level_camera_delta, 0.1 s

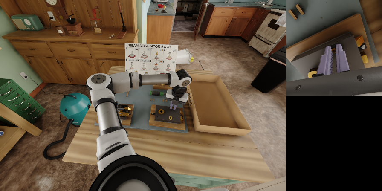R 184 542 411, 0 100 1, 93 0 -36, 9. Base. Camera 615, 0 73 69, 100 0 0

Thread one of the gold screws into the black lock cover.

R500500500500555500491 B500500500
